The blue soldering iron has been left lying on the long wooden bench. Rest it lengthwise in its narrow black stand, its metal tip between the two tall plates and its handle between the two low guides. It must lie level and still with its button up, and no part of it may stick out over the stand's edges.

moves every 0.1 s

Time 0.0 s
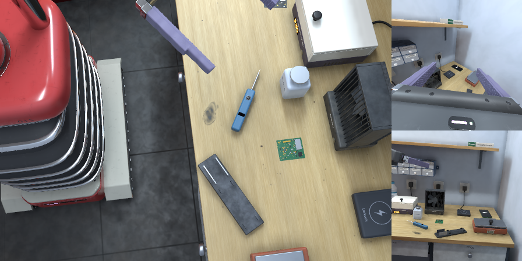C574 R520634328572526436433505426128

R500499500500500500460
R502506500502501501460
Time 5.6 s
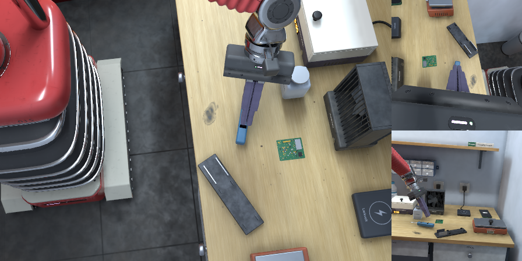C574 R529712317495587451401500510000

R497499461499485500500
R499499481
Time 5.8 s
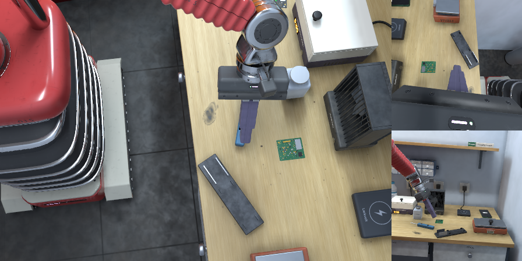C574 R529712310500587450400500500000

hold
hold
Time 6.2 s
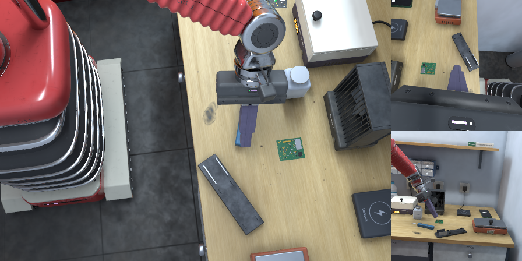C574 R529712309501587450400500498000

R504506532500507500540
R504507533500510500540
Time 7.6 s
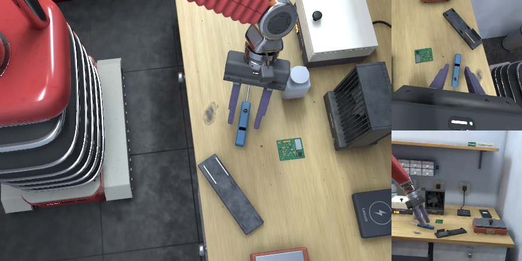C574 R530726323491587452402500519050

R499510498500500500460
R499507498500500500460
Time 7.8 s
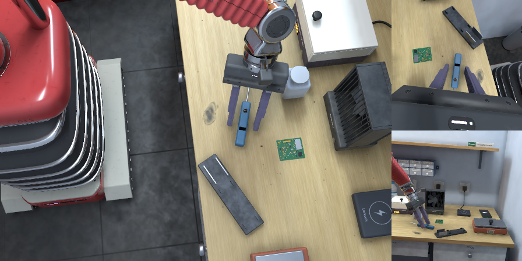C574 R530729323491587452402500519048

R500504499
R500501500500500500460
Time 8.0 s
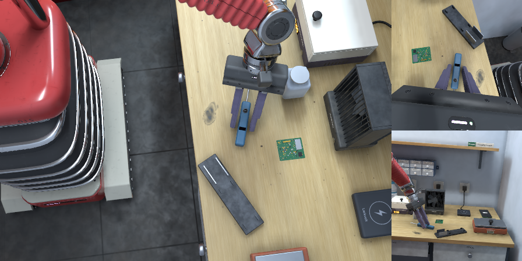C574 R530730322491587452402500518030

R500499500500500499466
R500499500
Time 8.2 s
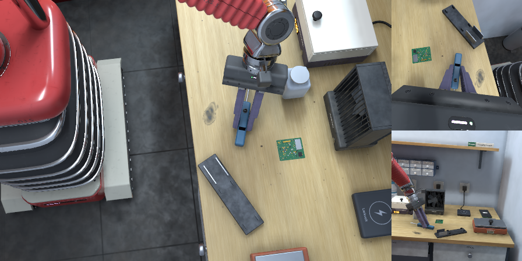C574 R529730322491587452402500518021

R500499500500500500500
hold
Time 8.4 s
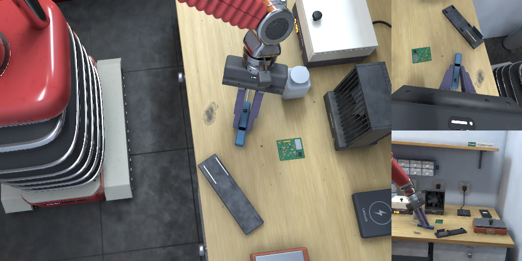C574 R529730322491587452402500519021

hold
R500490500500499500500
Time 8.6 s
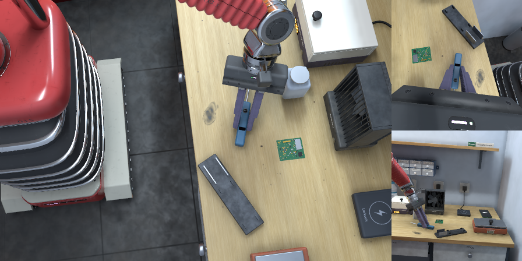C574 R529730322491587452402500518021

R500480500500497500500
R501467498500493500500
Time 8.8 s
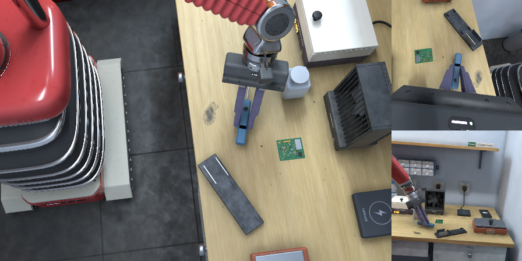C574 R530725322492587451401500515021

R501462493500489500500
R500465477500486500500
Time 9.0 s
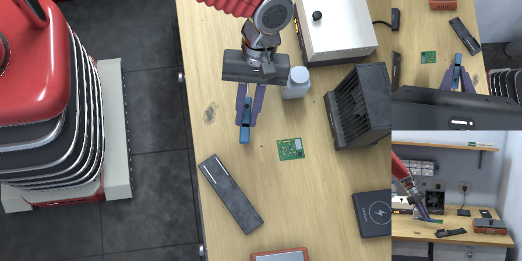C574 R530717320497587451400500506021

R498475461500484500500
R496487451500483500500
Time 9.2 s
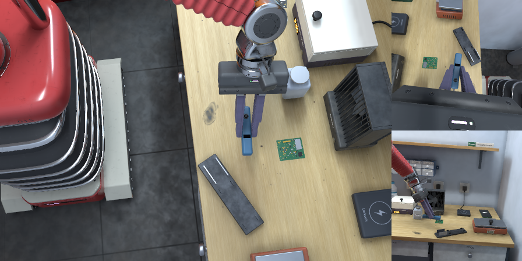C574 R530714313501587451400500498021

R496494449499483500500
R496498448499483500500
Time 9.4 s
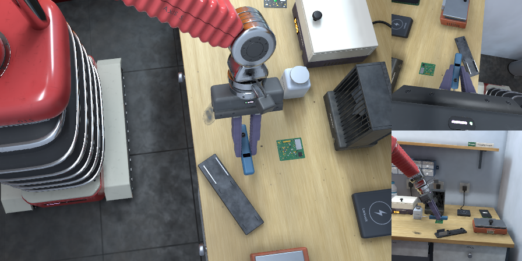C574 R529712300509587452402500482021

R497499449500483499500
R496500449500483499500
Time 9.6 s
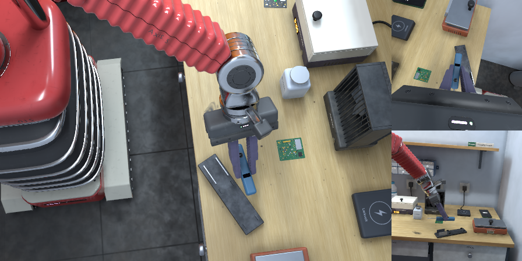C574 R528713289515587453405500470021

R496502451499483500500
R497509462499483500500
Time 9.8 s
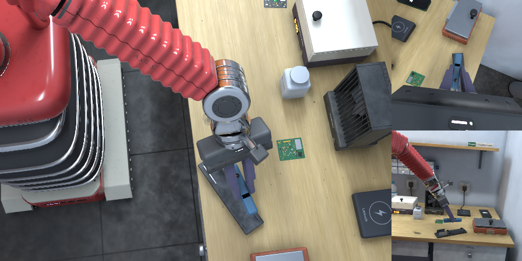C574 R527714279521587455409500458021

R499517475500484499500
R500518488500487499500
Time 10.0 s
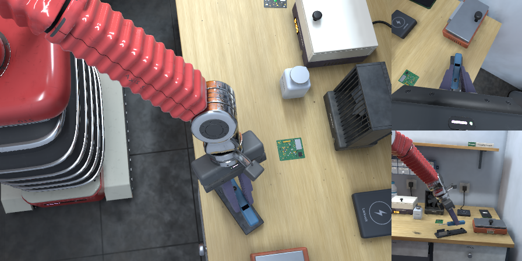C574 R527717276525587457413501450021

R500514496500491500500
R500506500499495500500
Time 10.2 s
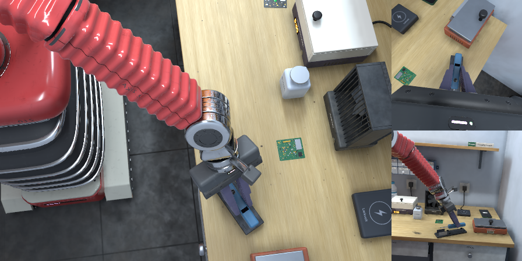C574 R527721275528587460417501444021

hold
R500499501
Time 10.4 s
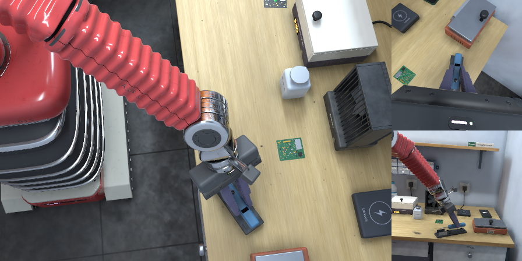C574 R527721275529587459418501443021

hold
hold
R500502501
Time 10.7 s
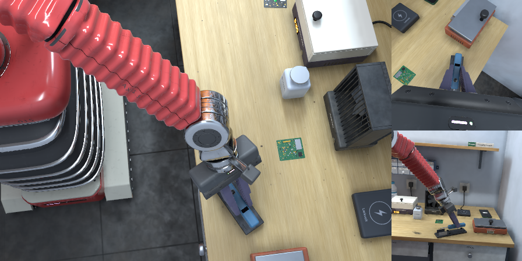C574 R527721275529587459418501443021

R501506501
R501509501
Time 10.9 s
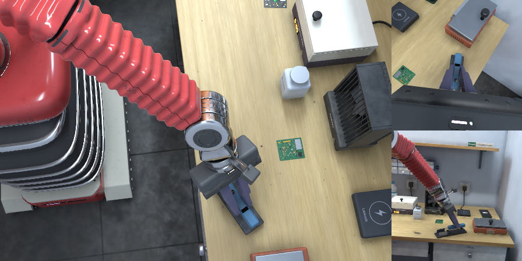C574 R527722275529587459418500443021

R500509501501501500500
R500509501
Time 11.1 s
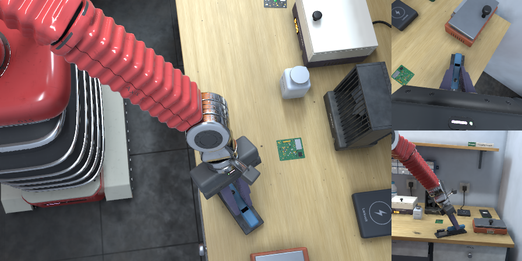C574 R527724275529587459418501443021

R500508500500500500500
R500506500
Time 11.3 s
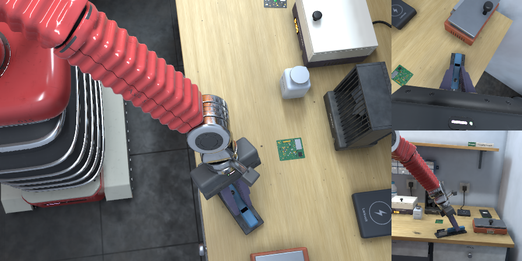C574 R527727275528587460417501444021

R500504500
hold
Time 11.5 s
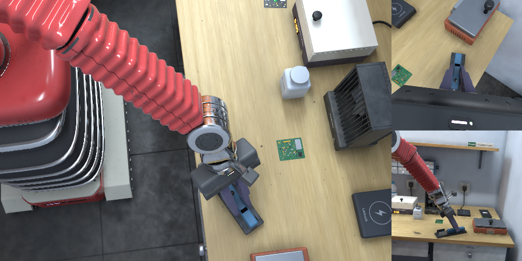C574 R527728275528587460418501443021

hold
R500499500
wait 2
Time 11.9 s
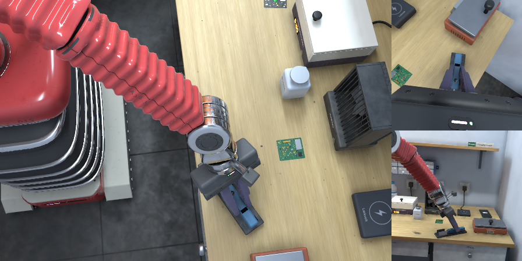C574 R527728275528587460417501444021

hold
R500499500500500500510
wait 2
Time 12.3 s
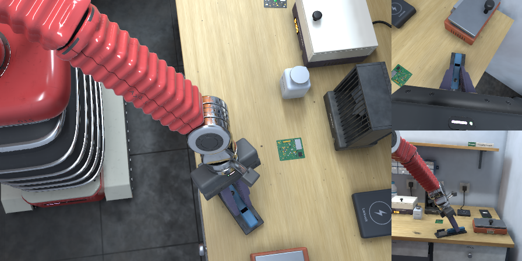C574 R528728275528587460417501444021

hold
hold
